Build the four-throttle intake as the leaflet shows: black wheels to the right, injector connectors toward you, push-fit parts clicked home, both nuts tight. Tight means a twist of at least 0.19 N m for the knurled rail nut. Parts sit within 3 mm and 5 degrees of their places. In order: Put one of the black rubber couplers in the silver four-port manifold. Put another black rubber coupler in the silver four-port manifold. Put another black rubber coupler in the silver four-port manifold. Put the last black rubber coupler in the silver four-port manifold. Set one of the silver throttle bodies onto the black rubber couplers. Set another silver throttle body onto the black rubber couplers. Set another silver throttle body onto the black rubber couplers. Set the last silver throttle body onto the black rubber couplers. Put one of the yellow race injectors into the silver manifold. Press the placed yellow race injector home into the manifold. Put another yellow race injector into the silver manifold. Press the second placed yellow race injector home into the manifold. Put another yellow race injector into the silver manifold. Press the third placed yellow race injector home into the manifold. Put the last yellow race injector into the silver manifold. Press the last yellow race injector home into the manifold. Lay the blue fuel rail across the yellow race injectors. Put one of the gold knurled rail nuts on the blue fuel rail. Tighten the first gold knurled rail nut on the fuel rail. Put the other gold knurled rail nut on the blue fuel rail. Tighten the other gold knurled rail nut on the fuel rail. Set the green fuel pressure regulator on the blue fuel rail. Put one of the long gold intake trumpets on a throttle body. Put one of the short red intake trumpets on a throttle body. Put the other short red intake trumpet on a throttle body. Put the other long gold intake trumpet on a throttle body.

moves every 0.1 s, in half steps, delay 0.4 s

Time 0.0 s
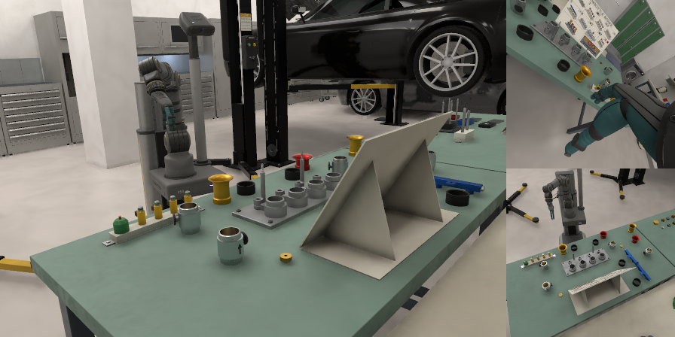C516 R426556584500600500549500413081t513490603i518589604m503590605e410525682

hold
R513504498t500506501i500494501m500494500
R532510498500498500500t500508501i500491501
R560518496498496499500t500516503i500490502m500493500
R588526496497494498500t500503500i500498500m500498500
R611534496497494498500t500502500i500498500m500495500
R628538496495492497500t501515500i500489500m500494500
R636540497495490497500t500499499i500500499m500498500
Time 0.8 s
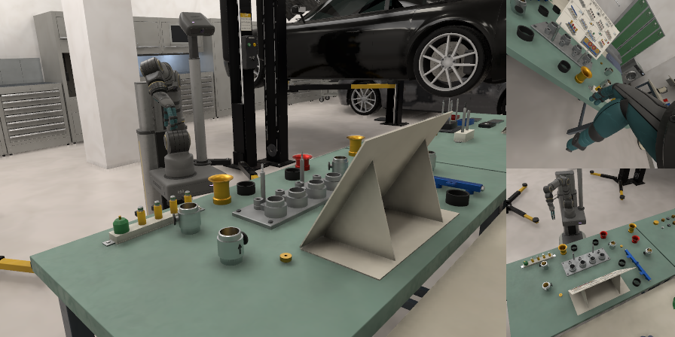C516 R429557584500600500550500413075t513496604i518582606m503585605e410525682

R641542497493488496500t500511500i500494500m500496500
R641542497494488494500t500492499i500506499m500501500
R641542497494488494500
R642542495494488494500
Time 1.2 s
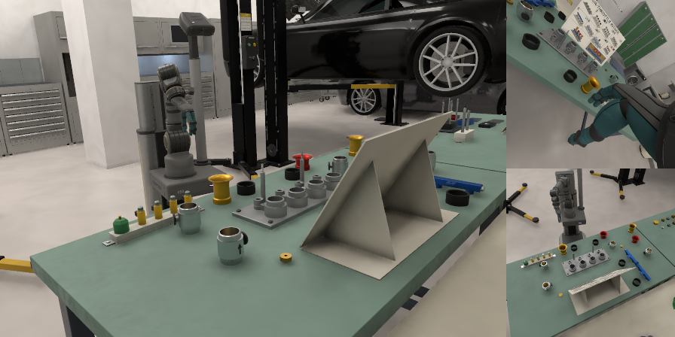C516 R446562583501600498553498415059t513506606i518574606m503579605e412525681

R642542495492488493500
R642544495492488493500
R641542497492488493500t500499500
R641542497494486494500
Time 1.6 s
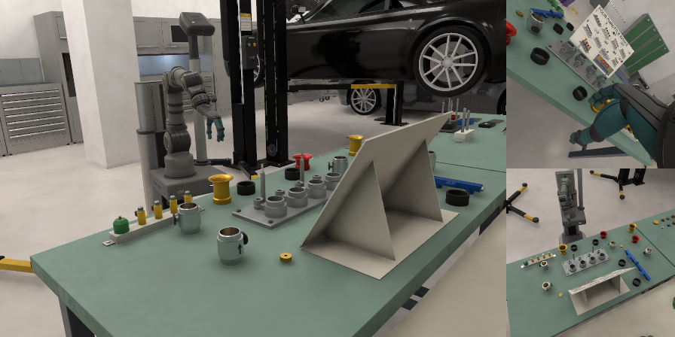C516 R468568583504600495558494419064t513502605i518578605m503579605e416526676

R639542496494488494500
R639544496494488494500
R639544496494488494500
R636544497494490494500
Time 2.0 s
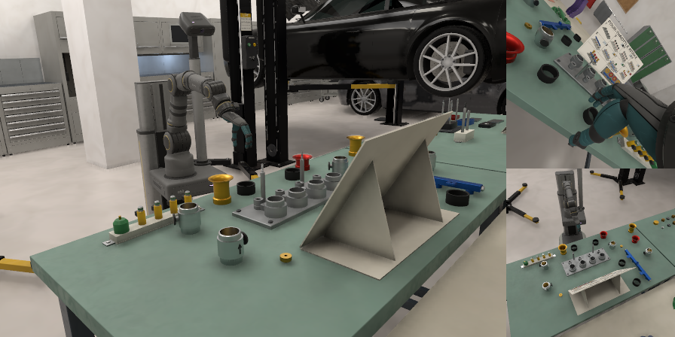C516 R491575582507599492563490423067t513500605i518579605m503579605e423528669

R629544494494492494500
R607546495496492495500
R579548495
R550540497
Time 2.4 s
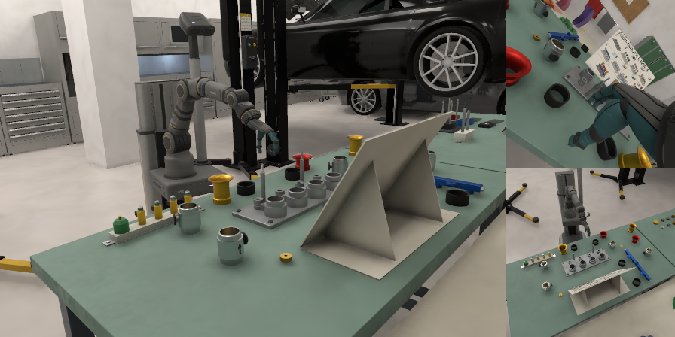C516 R513582581510599490568486428068t513499605i518579605m503579605e434534661

hold
hold
R501502498498500499500
hold
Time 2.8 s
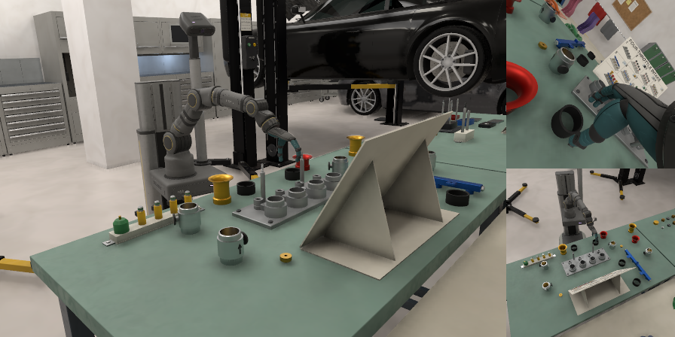C516 R530589581512599489570484431068t513499605i518579605m503579605e445543655

R498500499
hold
R498504499
R496512500
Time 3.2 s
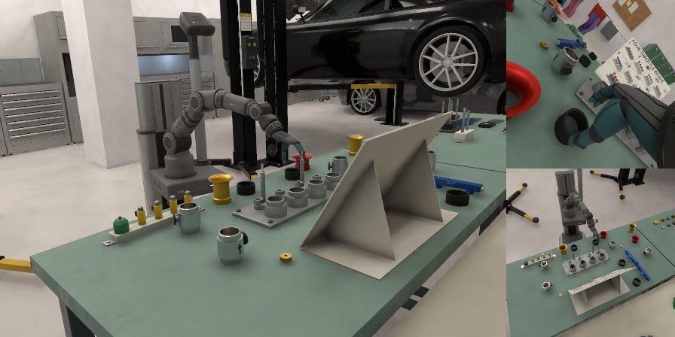C516 R532592580512599488570483431068t513499605i518579605m503579605e448545654

R496526500
R496544500i500498500m500499500
R498546499t500505500i500493500m500495500
R498536499
R498522499i500493500m500495500
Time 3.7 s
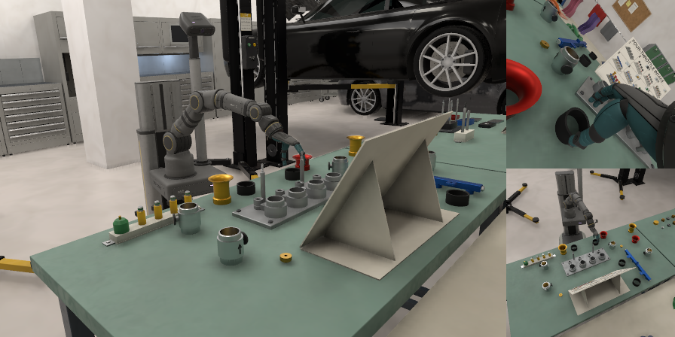C516 R532593580512598488570483431068t513499605i518579605m503579605e448545655

Rt500504500i500494500m500495500
Rt500504500i500494500m500495500
Rt499500500i500500501m500495500
Rt500499500m500495500
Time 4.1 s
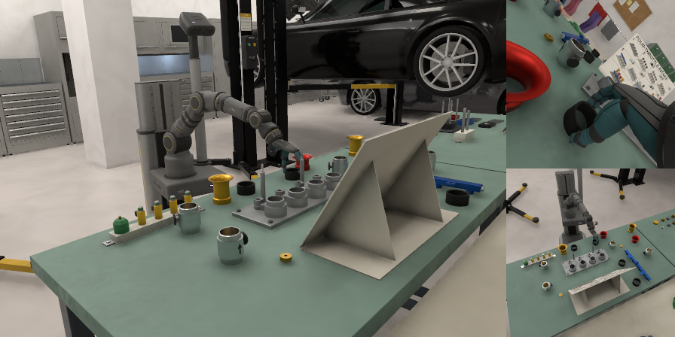C516 R532599580512598488570483431059t513503605i518573605m504575605e448545654

Rt500503500i500497500m500499500
Rt500509500i500494500m500499500
Rt500513499i500491499m500498499
Ri500493499
Rt501512499i499492499m500496499
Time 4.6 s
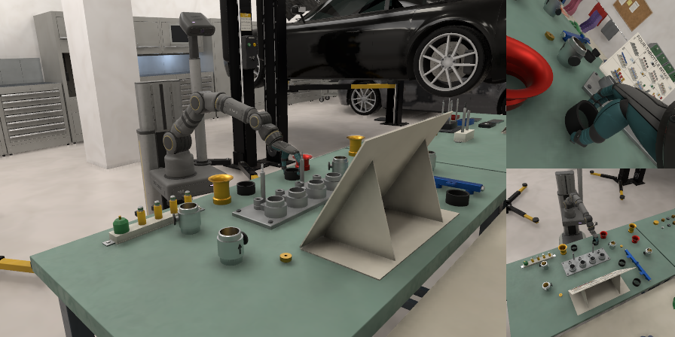C516 R532600580512598488570483431055t513504605i518572606m504570605e448546654

hold
Rt501511500m500496500
hold
hold
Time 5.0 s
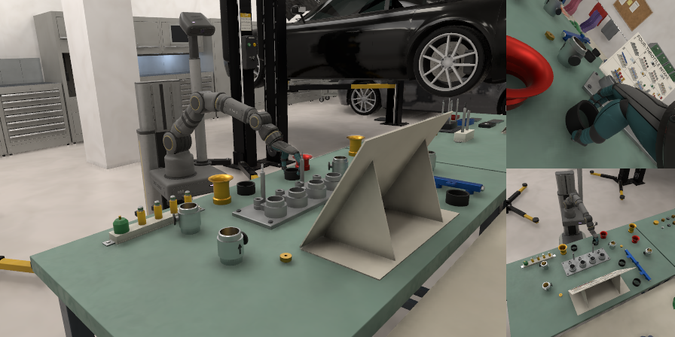C516 R531600580512598488570483431051t513506604i518569605m503570605e448546654

hold
R498498499
hold
hold
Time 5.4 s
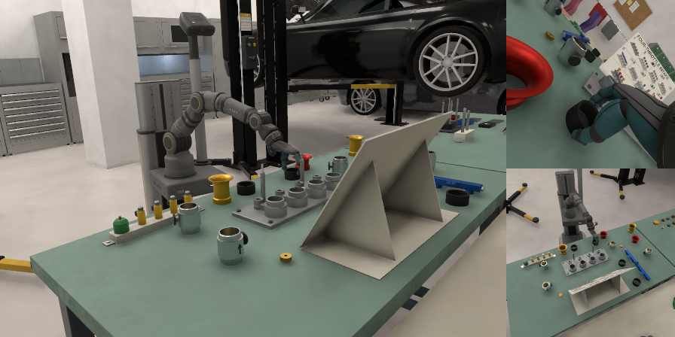C516 R531600580512598488570483431049t513508605i517569605m503569605e448546654

R495478501
R489456507
R473430522
R457412537
R443400550
R436396558
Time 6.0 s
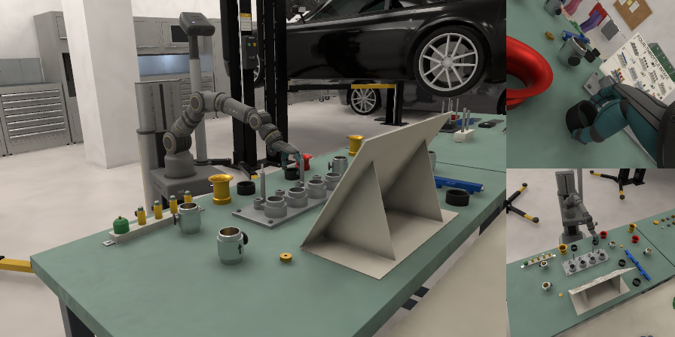C516 R531600580512599488570483431048t513508605i517568605m503569605e448545654

R437404556
R446418549
R463444532
hold
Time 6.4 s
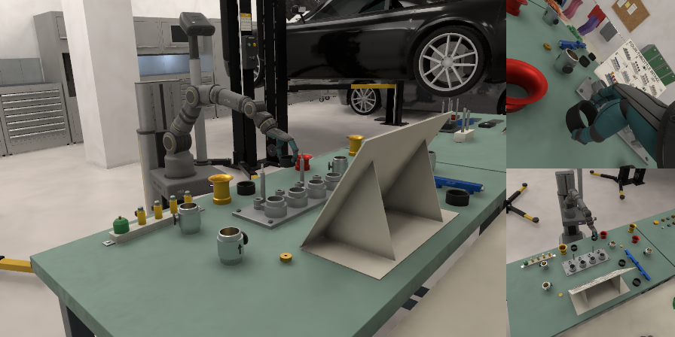C516 R526588585513598487570482431048t513508605i517568605m503569605e442538659

R491488507
hold
hold
R498498499
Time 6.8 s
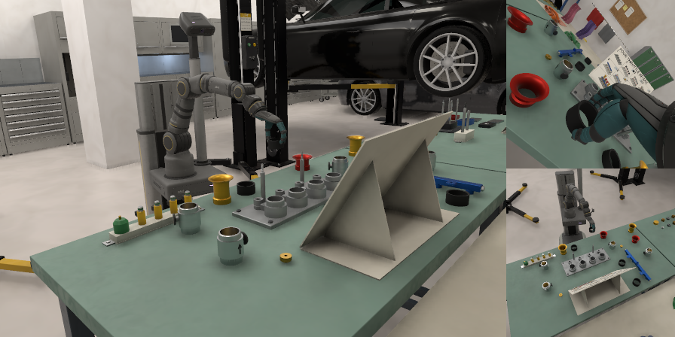C516 R518574593513598487570482431048t513508605i517568605m503569605e433531667

hold
B504502502
B512504504
B521507507
B530511511
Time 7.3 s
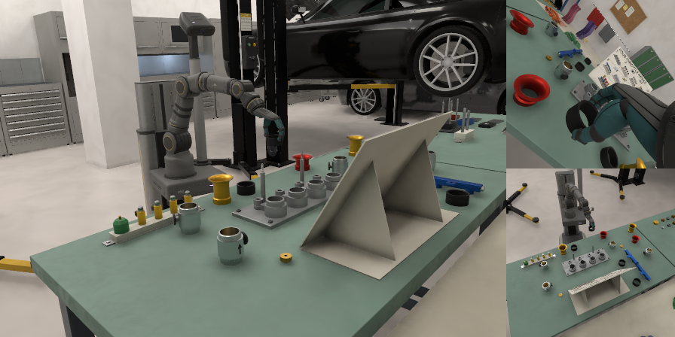C516 R517573594512598488570483431048t513508605i517568605m503569605e432531668

B537514514
B544516516
B550519519
B556521521
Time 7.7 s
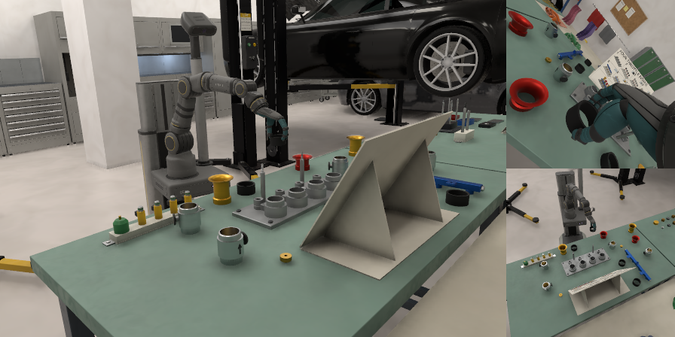C516 R521572592513598488571482432048t513508605i517568605m503569605e436531665

B560522522
B563524523
B565525524
B566525525
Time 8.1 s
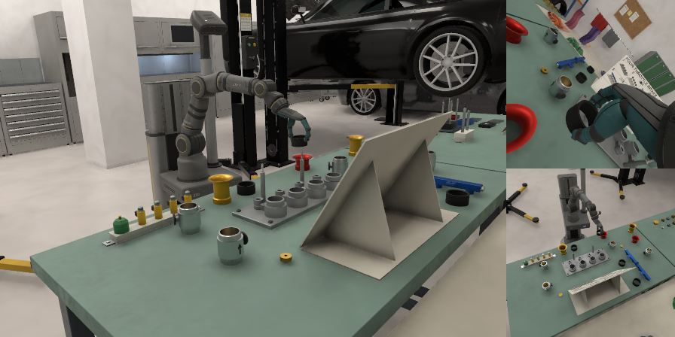C516 R541572586513598488574483435048t513508605i517568605m503569605e453531654

B566524525
B565524524
B562523522
B558522521
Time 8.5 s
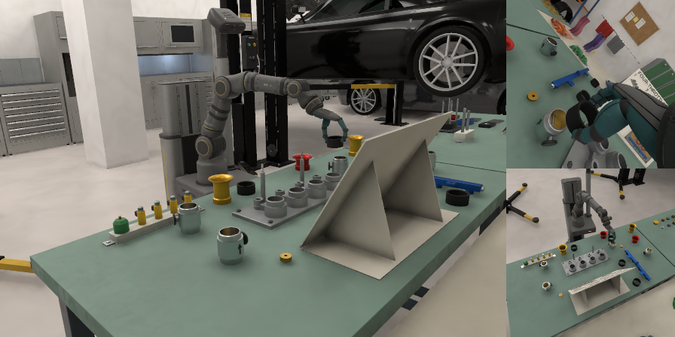C516 R571573577514598489578483441048t513508605i517568605m503569605e478531640

B553520520
Rt499510499i501493499 B547518518
B540515515
B533512512
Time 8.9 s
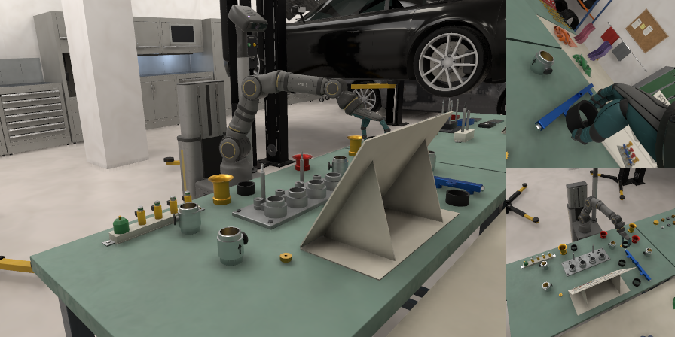C516 R599573571514598490582483446048t513508605i517568605m503569605e505531627

B525509509
B516506506
Rt502510499i499494500 B507502503
hold
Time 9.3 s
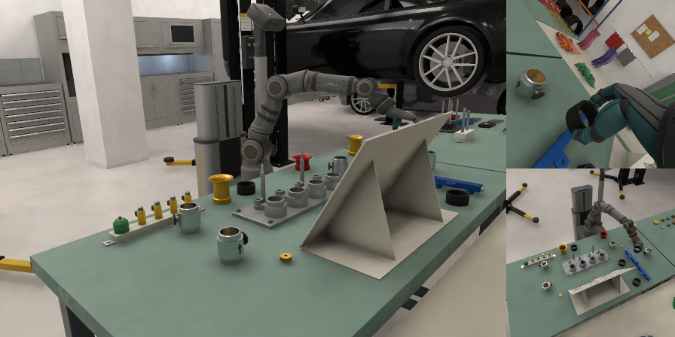C516 R626573568515599491585483451048t512508605i518568605m503569605e526531618

hold
hold
hold
hold
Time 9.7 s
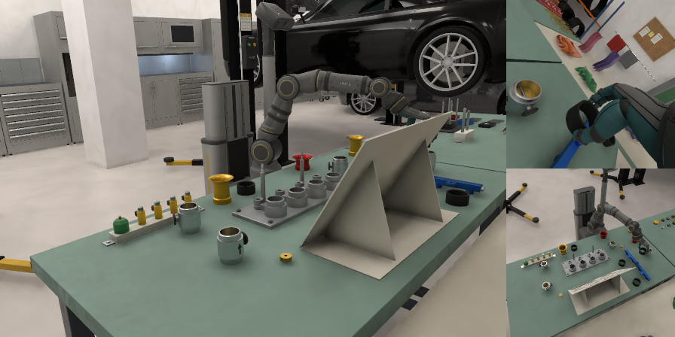C516 R635573567515599492586483452048t512508604i519568605m503569605e533531615

R498496499
R498484499e500484500
R498466499e500466500
R499450497e500452500
R499446497e500446500
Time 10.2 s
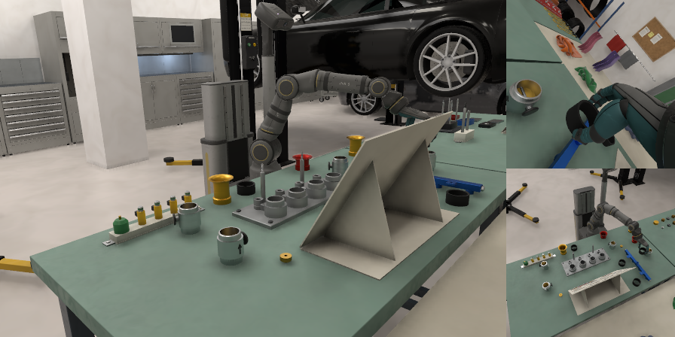C516 R635573567515598492586483452048t513508604i518569605m503569605e533531615

R501454498e500454500
hold
hold
R498496499
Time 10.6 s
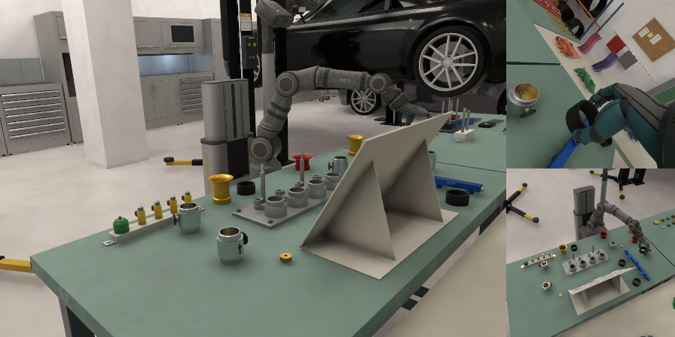C516 R634570567515598492586483453048t513508604i518569605m503569605e533527615

hold
hold
hold
R481500489
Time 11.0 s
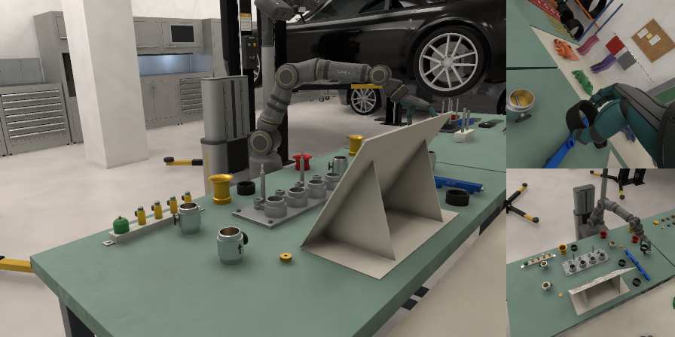C516 R635563567515598492586483452048t513508604i518569605m503569605e533521615

R460504477
R430508461
R407514450500498500500
R387516440
R376518434
R371520431500498500500
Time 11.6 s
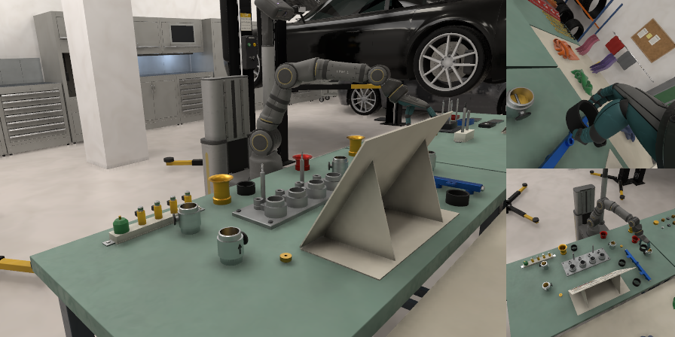C516 R632563566515598492586482452048t513508604i518569605m503569605e532520615

R369520430502496501500t502509500i499492500
R368520429
R368520429
R368520429499496502500
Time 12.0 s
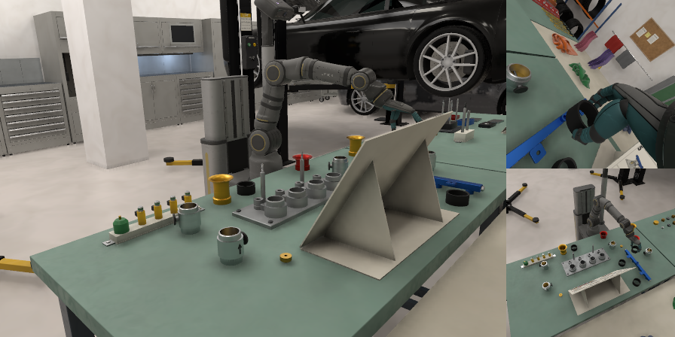C516 R619565559516598492587482453048t513508604i518569605m503569605e522517617

R368520429
R368518429499496502500
R368518429
R368520429500496500500
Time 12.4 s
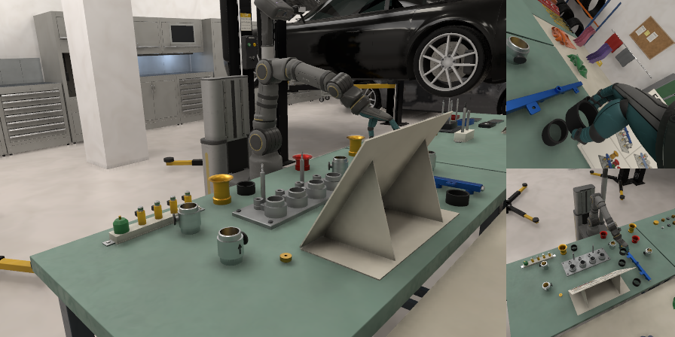C516 R596569547516598492587482454048t514508605i517568606m503568605e515516619

R369520430t500510499i500493499
R369520430
R369520430500498500500
R368520429
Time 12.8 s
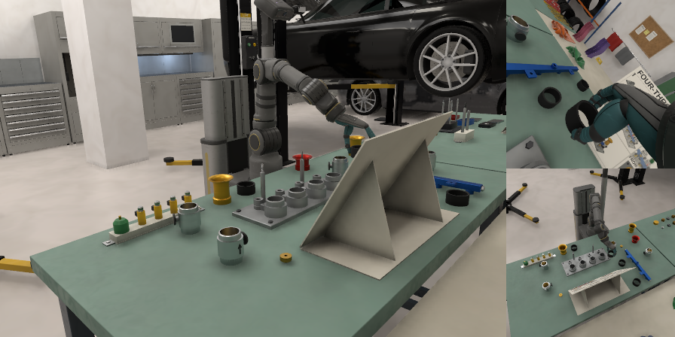C516 R578572537516598492588482456048t514508605i517568606m503568605e513516618

R369520430502498501500
R376522434
R388526441499498502500
R413532454499498502500
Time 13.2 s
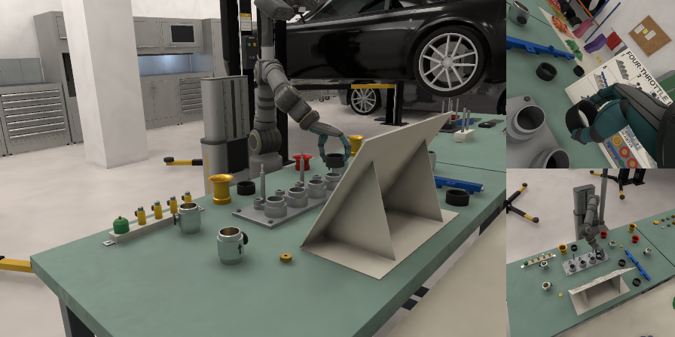C516 R554575525516598492589482458048t514508604i518568605m503568605e513517612

R440536467
R466528483
R484516491500500500500t499510499
hold
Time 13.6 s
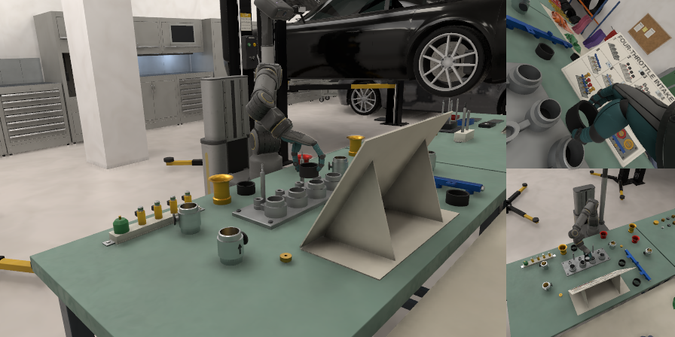C516 R537578516516598493589482458048t514508604i518568605m503568605e513521601

hold
hold
hold
hold
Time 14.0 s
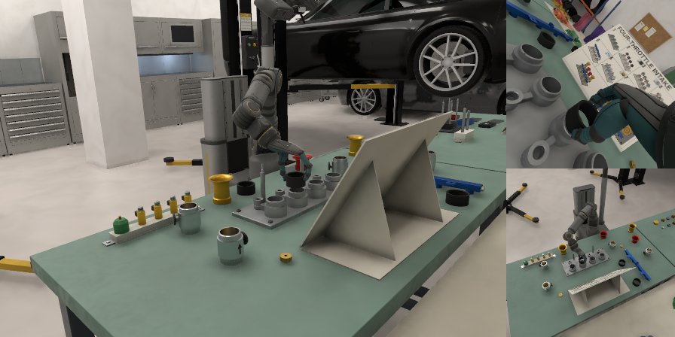C516 R527583510516599493590483459048t513508604i518568605m503568605e512523595

R503500499
R504500500
hold
hold
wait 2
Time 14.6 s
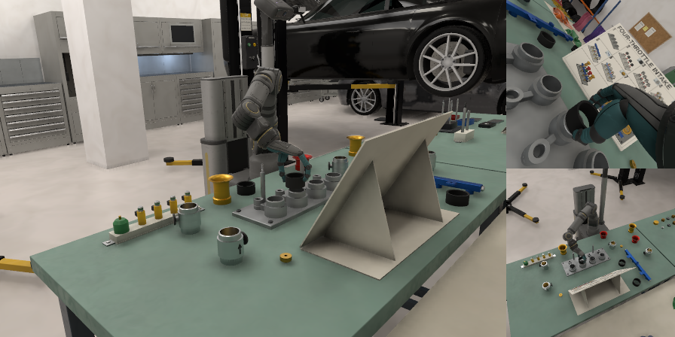C516 R527583510516598493590483459048t512508604i518568605m503568605e512523595

R503506499501500498500t502510499
R503512499
R503516499
R502514501t501507500i500495500
R500510500t500502500i500498500m500499500
R500506500t499499500i500501500m500501500
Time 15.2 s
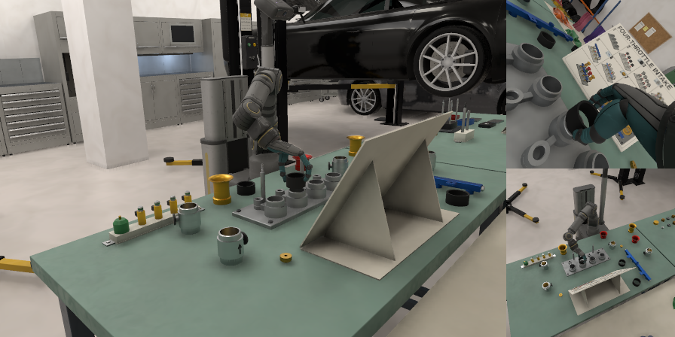C516 R527583510516598493590483459048t512508604i518568605m503568605e513523595

R501504498t499499500i500501500m500502500
Rt500499500i500502500m500503500
Rt500499500
hold
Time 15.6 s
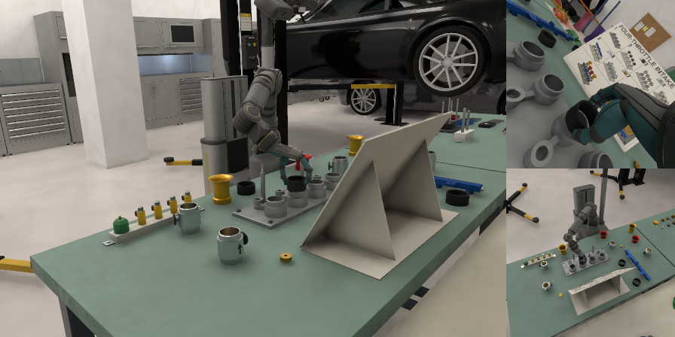C516 R528586511517598493590482459048t513507604i518568606m503568605e513524595

R500502500
R500504500
R500510500i500501500
R500514500t500501500
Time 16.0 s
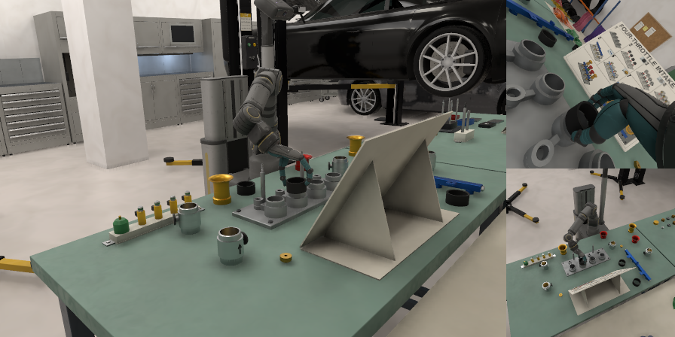C516 R528586510517598493590482459052t513506604i518570606m503571605e513524595

R500516500t500502500
R500516500t500499500i500503500m500503500
R500514500t500494501i500508500m500508500
Rt500493500i499509499m500509499
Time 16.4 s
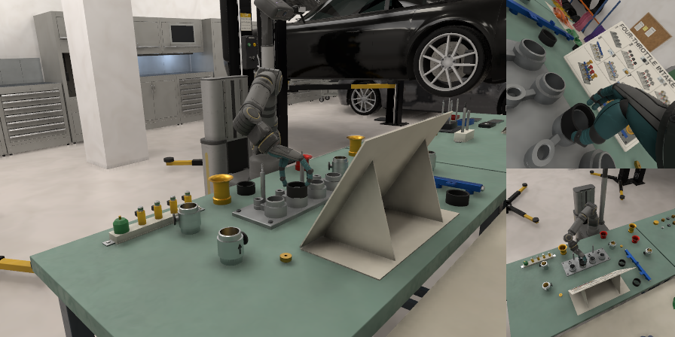C516 R528587510517598493590482459054t513505604i518570606m503571605e513524594

Rt500495500i500506500m500505500
Ri500501500
hold
hold
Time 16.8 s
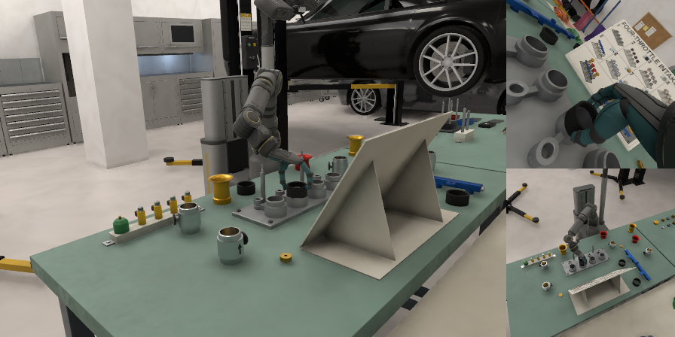C516 R528590511517598493589482459058t513504604i518574606m503574605e513524594

hold
R501478498t500501500
R503460499
R508446502503502499500
R518444506
R540448512504508498500
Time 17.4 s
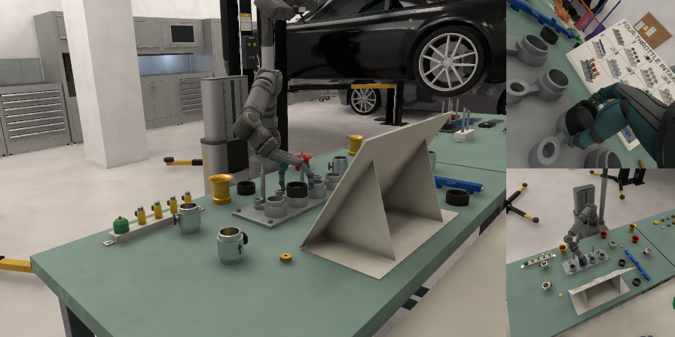C516 R528590511517598493590482459068t513499604i518579606m503580605e513524594

R566454518505512499500
R595462528509516496500
R614464534510520494500
R627466540511524493500
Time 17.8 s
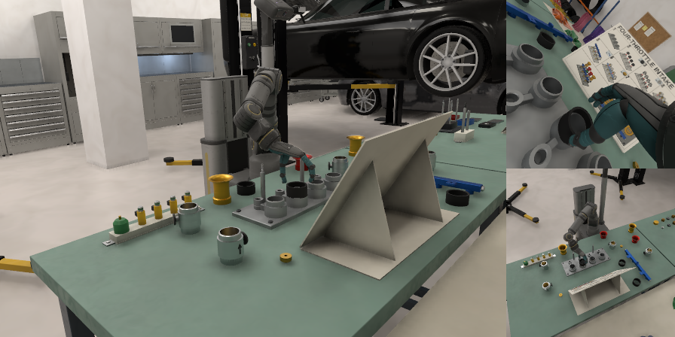C516 R529583511517598494589482458067t513500604i518579606m503580605e513523596

R634466541511528493500
R634466541512530491500
R635466542512530491500
R634466541513532489500
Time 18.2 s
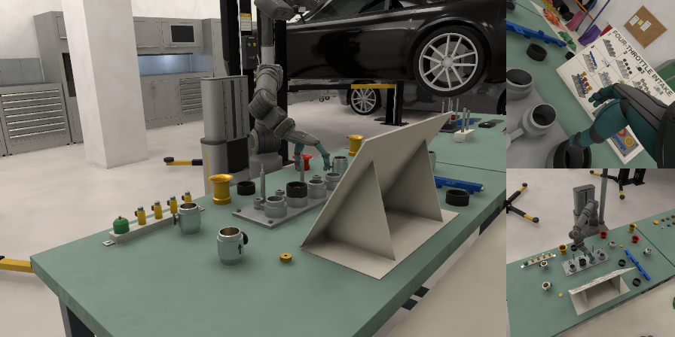C516 R541577514518598497586483451067t513500604i518579606m503580605e514520603

R635466542513532489500
R634466541513534486500
R631468537513534486500
R626472530511532485500
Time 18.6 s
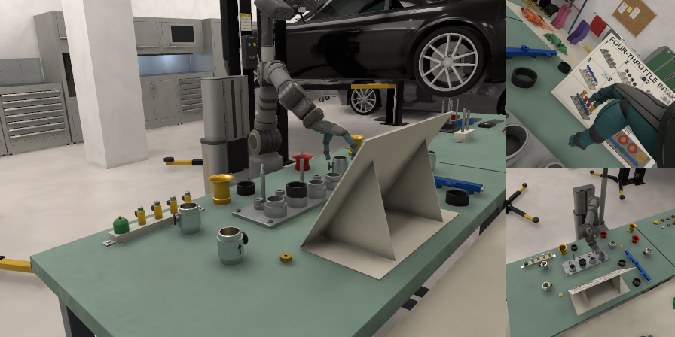C516 R562571521522598500576483437067t513500604i518579606m503580605e515518611

R622478521511530485500
R620486508508530486500
R619494495508528486500
R614502479508528486500
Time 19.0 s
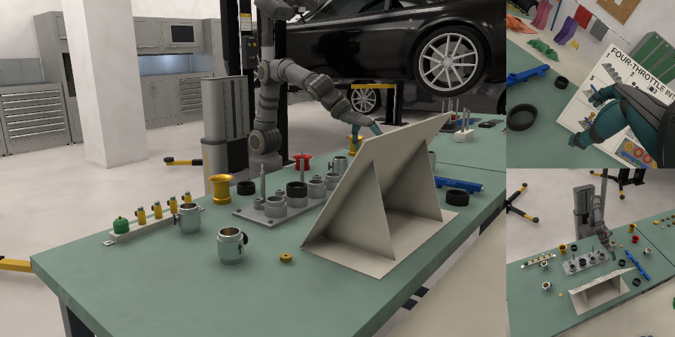C516 R583566527527596503563485424067t513500604i518579606m503579605e517517614

R610510467506528485500
R606518453506528485500
R603526442505528487500e599564458
R597538437505526487500e598576455
